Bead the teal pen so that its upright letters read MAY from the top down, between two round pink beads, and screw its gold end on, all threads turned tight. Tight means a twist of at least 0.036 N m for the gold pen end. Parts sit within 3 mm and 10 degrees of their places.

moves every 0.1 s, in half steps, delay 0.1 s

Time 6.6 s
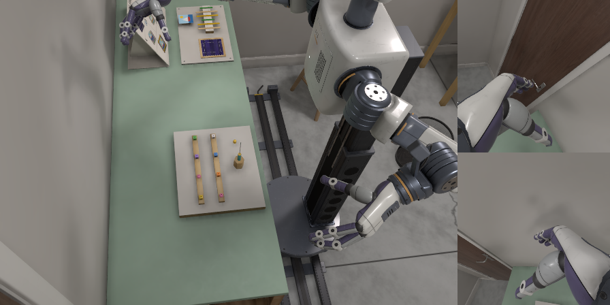C557 R459684460507554416400509498096t515488623i521606624m504606625r487607622l472604602e508710561 L559673332415544530524481595096t515512623i521394624m504394625r487393622l472396602e668698365

B500509500
hold
hold
hold
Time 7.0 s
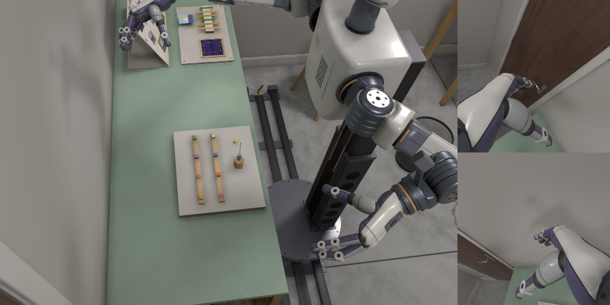C557 R459684457507554416400509498096t515488623i521606624m504606625r487607622l472604602e509710556 L560673330415544530524481595096t515512623i521394624m504394625r487393622l472396602e669698360

hold
hold
hold
hold
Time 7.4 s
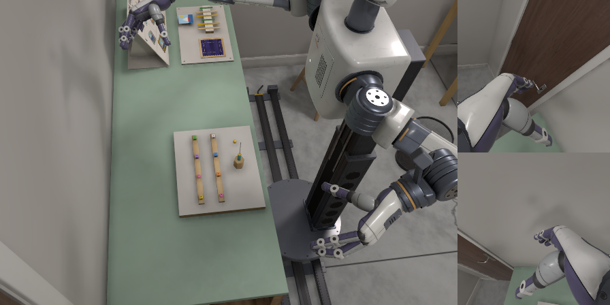C557 R459684457507554416400510498096t515488623i521606624m504606625r487607622l472604602e509710556 L559673330415544530524481595096t515512623i521394624m504394625r487393622l472396602e669698360

hold
hold
hold
hold
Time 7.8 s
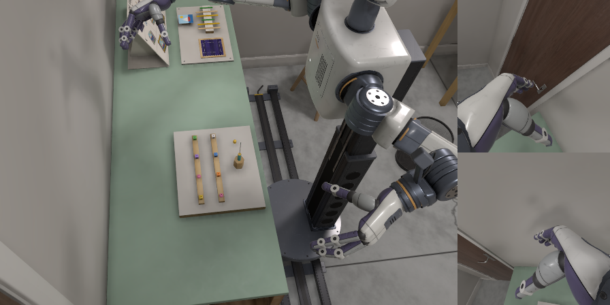C557 R459684458507554416400510498096t515488623i521606624m504606625r487607622l472604602e509710556 L559672330415544530524482595096t515512623i521394624m504394625r487393622l472396602e669698360

Li499500500m500513500r500505501
Li496500500m500539491r500528499l501515506
Li495500500m501557468r501560478l505546502
Li495500500m502547453r502560452l507564478
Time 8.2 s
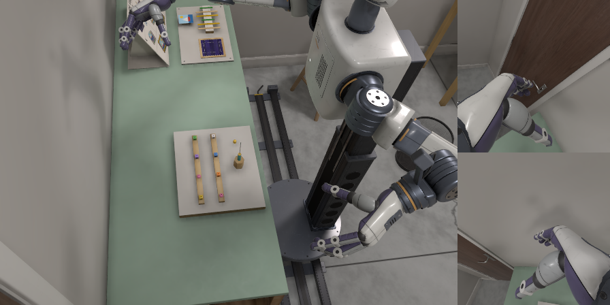C557 R459684457507554416400510498096t515488623i521606624m504606625r487607622l472604602e509710556 L559673330415544530524481595095t515512623i520394624m504409625r487401623l472398604e669698360

Lm502524459r504536447l506548454
Ll503521458
Ll500500478
Ll501500496
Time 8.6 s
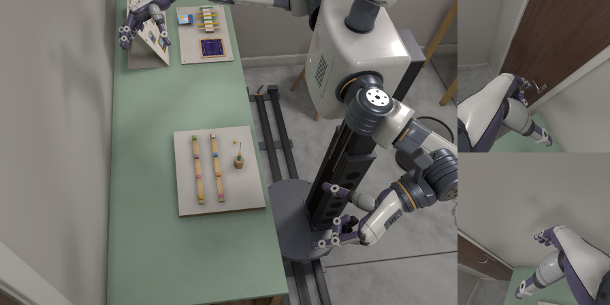C557 R459684457507554416400510498096t515488623i521606624m504606625r487607622l472604602e509710556 L559672330415544530524481595072t515512623i515395624m506456575r490460568l478462564e669698360

Lr500500499l501500498
Ri499500500m500490500r500497501 Ll501500498
Ri497500500m500466493r500476499l501488505
Ri495500500m501445471r501442481l504457504
Ri495500500m502450457r502439455l507437481 Ll500500499
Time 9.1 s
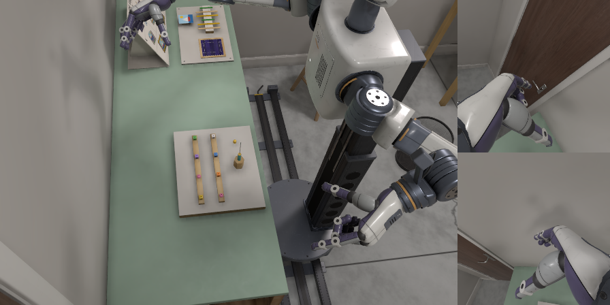C557 R459684457507554416400510498096t515488623i520606624m504594625r487600623l472602603e509710556 L559672330415544530524481595072t515512623i515395624m506456575r490460566l479461561e669698360

Rm502472461r503460449l506449456
Rm501491479l503476456
Rm501498492l500498474
Rm500499494l500500494
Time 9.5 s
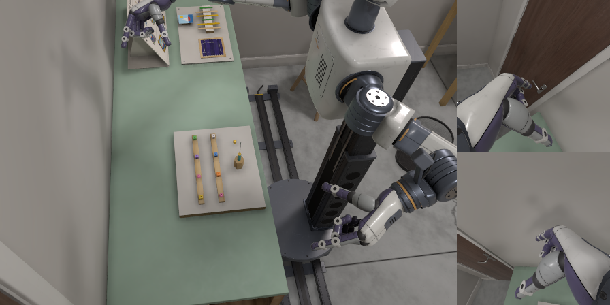C557 R459684457507554416400510498072t515488623i515605624m506544580r490539572l479538569e509710556 L559672330415544530524481595072t515512623i515395624m506456575r490460566l479461560e669698360

Rr500501496l501501497
R503502497498498499500m500500497
R508504492492496494500l501500498
R517506484487494487500l500500499
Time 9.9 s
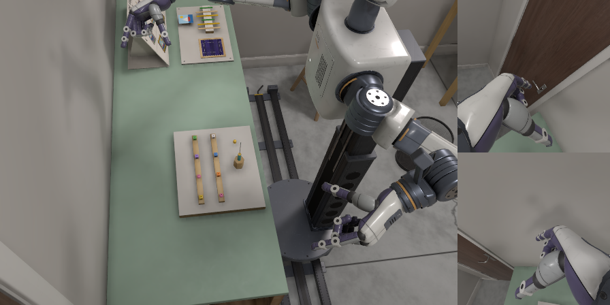C557 R460684457507553416401510498072t515488623i515605624m506543574r490540567l479539560e509711556 L559672330415544530524481595072t515512623i515395624m506456575r490460566l479461560e669698360

R523508476479492480500e503522497
R531508468471488474500e506530499
R539508466463486466500e509542496
R546504467455484459500e513552495
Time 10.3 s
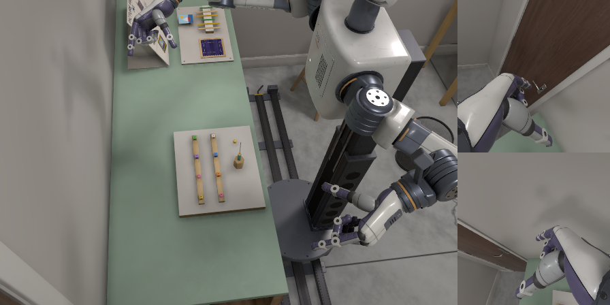C557 R465685452519539410403522489072t515488623i515605624m506543574r490540566l479539560e510715555 L559673330415544530524481595072t515512623i515395624m506456575r490460566l479461560e669698360

R549498472449484450500e518558496
R550490478445482441500e521564495
R546482487439482432500e525568492
R537478500435482423500e533574492
